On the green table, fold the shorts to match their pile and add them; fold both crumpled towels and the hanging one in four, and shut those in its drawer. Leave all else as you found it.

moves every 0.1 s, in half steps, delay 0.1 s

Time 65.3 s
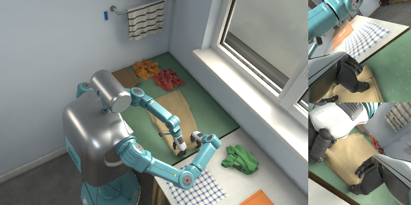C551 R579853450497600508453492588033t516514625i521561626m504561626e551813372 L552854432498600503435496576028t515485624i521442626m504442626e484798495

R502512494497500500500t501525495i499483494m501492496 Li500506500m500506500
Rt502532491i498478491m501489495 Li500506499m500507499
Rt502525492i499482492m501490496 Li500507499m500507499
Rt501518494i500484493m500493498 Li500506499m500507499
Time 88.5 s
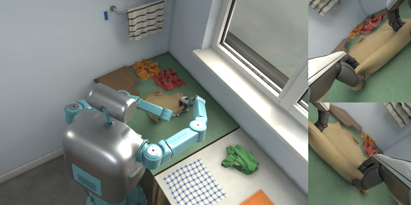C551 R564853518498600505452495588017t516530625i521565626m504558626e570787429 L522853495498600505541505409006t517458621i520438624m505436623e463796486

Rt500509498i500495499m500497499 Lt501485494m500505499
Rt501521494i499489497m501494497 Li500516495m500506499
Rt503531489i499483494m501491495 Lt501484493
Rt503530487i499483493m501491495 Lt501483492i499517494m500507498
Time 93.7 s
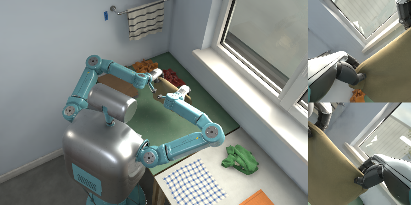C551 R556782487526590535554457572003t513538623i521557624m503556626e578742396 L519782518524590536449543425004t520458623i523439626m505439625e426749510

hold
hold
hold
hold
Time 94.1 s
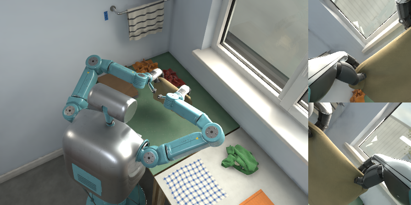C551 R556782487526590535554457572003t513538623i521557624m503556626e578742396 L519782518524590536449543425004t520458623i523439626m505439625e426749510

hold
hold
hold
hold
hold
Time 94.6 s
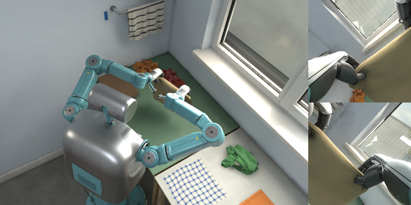C551 R556782487526590535554457572003t513538623i521557624m503556626e578742396 L519782518524590536449543425004t520458623i523439626m505439625e426749510

hold
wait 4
B501502503
B502511514
B504525531
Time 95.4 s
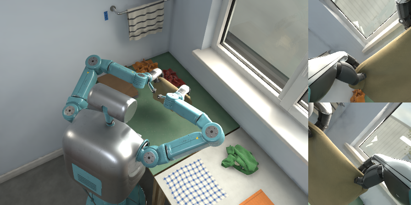C551 R554782489525590535553457573003t513538623i521557624m503556626e576742399 L516782519523590536450543425004t520458623i523439626m505439625e423749511

B506538547
B507547558
B507550562
B506547559
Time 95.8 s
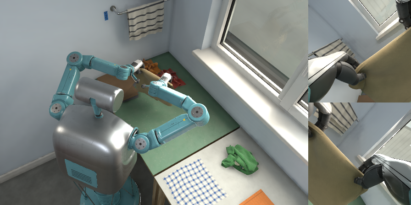C551 R520782518519590539540457581003t513538623i521557624m503556626e558742432 L478782541517590540464543417004t520458623i523439626m505439625e388749517

B505539549
B504527535
B502513517
hold
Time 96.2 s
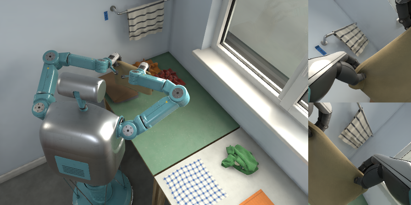C551 R494782533515590540530457585003t514538623i521557624m503556626e542742452 L449782552513590541473543414004t519458623i523439626m505439625e364749517

R507500496
hold
hold
hold
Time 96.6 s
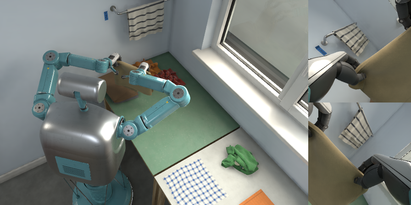C551 R496782532515590541531457585003t514538623i521557624m503556626e543742451 L451782551513590541473543414004t519458623i523439626m505439625e365749517

hold
hold
hold
hold
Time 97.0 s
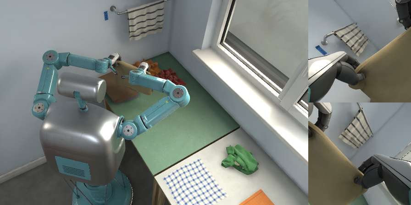C551 R495782532515590541531457585003t514538623i521557624m503556626e543742452 L451782551513590541473543414004t519458623i523439626m505439625e365749517

R499500504500502500500 L500500508500502500500
R498498511500506500500 L500498518502504500500
R496498517502508500500 L501498531502508500500
R493498522502510500500 L501498539502510500500
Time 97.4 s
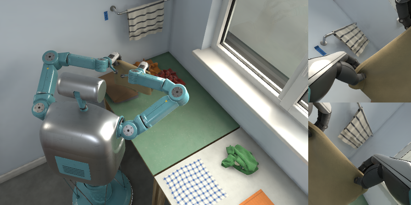C551 R495782534516590540534456583003t514538623i521557624m503556626e541742454 L451782554514590541470544415004t519458623i523439626m505439625e363751517

R493498524502510500500 L502498545502512500500
R494498526502512500500 L503498547502512500500
R494498528502512500500 L503498549502512498500
R492498528502514500500 L503498549502514498500e490508502
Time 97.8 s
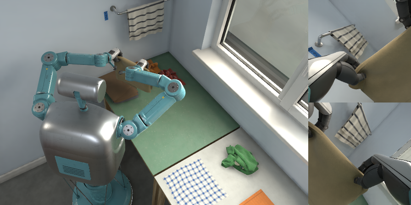C551 R494782540520590540540456580003t513538623i521557624m503556626e536740461 L452782564518590541463544418004t519458623i523439626m505439625e361754518

R490500529502514498500 L503498549502514500500
R490498527502512498500 L503498549502512500500
R490498527502512500500e467490528 L505498548502512498500
R490500527502514500500 L507498548502514498500
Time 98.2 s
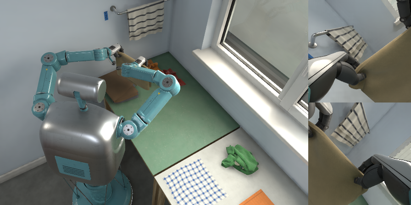C551 R492782546524589539548455575003t513538623i521557624m503556626e529739468 L453782574522589539456545422004t520458623i523439626m505439625e360756519

R490500529502514500500 L505498548504514499500
R490500529502514500500 L505500548502512500500
R488498529502512500500 L507500548502512498500
R488500527502512498500 L507500548502512498500
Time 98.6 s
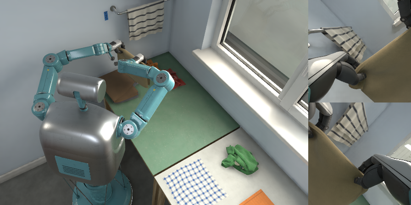C551 R490782552528589537555454570003t513538623i521557624m503556626e521739474 L454782585526589538449546427004t520458623i523439626m505439625e362758519

R486500528502514498500 L505500548502512500500
R486500530502514500500 L507500548502512500500
R486502530502514500500 L507500548502514498500
R486502530500514500500 L507502548502514498500
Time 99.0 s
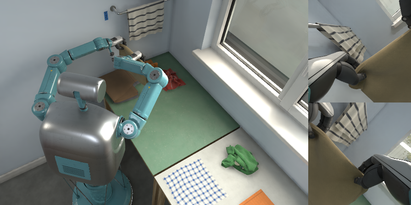C551 R487782558533588534561453564003t513538623i521557624m503556626e512740480 L456782595530589535443546432004t520458623i523439626m504439625e369761520

R486502530500514500500 L506500546504512499500
R487502525502512498500 L507500541504510499500
R490500519502510498500e464502514 L506498534502508500500
R493500514502506500500 L503502524502506500500
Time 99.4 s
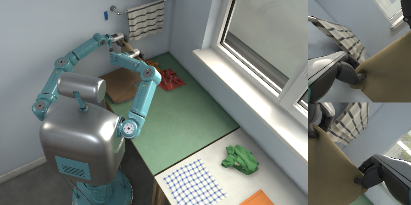C551 R484783563536588531566452558003t513538623i521557624m503556626e504742485 L457782603534588533438547437004t520458623i523439626m504439625e380764519

R495500507 L501502514
R498500502
hold
hold
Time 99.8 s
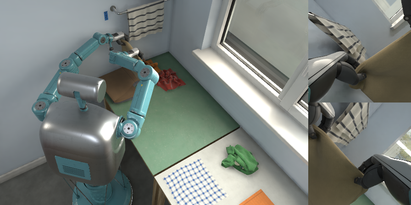C551 R484783565536588531567452557003t513539623i521557624m503556626e502742485 L457783605534588534437548438004t520458623i523439626m504439625e384765518

R500500498500502500500
hold
hold
hold
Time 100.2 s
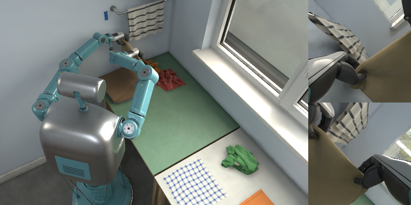C551 R484783565537588531568452556003t513539623i521557624m503556626e502742485 L457783605534588534438548438004t520458623i523439626m504439625e383765518

hold
hold
hold
hold
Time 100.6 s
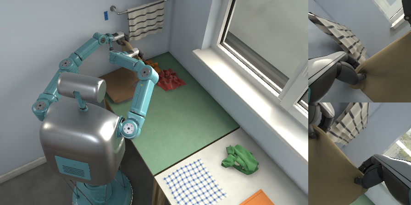C551 R484783565537588531568452556003t513539623i521557624m503556626e502742485 L457783605534588534438548438004t520458623i523439626m504439625e383765518

hold
hold
hold
hold
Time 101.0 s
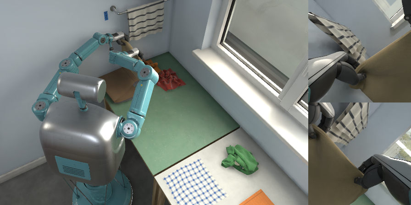C551 R484783565537588531568452556003t513539623i521557624m503556626e502742485 L457783605534588534438548438004t520458623i523439626m504439625e383765518

hold
hold
hold
hold
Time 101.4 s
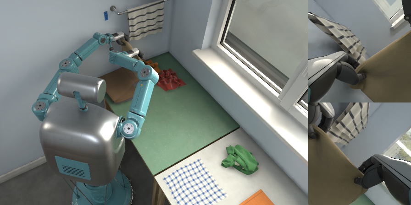C551 R484783565537588531568452556003t513539623i521557624m503556626e502742485 L457783605534588534438548438004t520458623i523439626m504439625e383765518

hold
hold
hold
R505504503502500498500 L505504503502500498500
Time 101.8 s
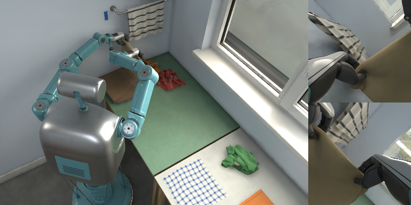C551 R484783565537588531568452556003t513539623i521557624m503556626e502742485 L457783605534588534438548438004t520458623i523439626m504439625e383765518

R510510506503500495500 L508510508505500495500
R512518508505500495500 L510518508505500495500
R508522506505500495500 L510522506505500497500
R500526500 L500526502
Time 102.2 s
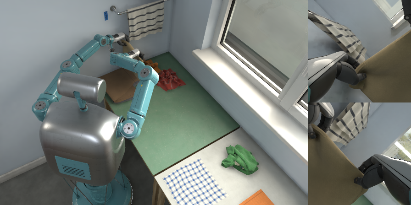C551 R486786566539586533566449555003t513539623i521557624m503556626e502744486 L459786607537586536439552440004t520458623i523439626m504439625e385768518

R490530494 L493530495
R485532489 L484532491e452512513
R481532488 L479534488e447510512
R481534488 L478534486500500498500e449510510
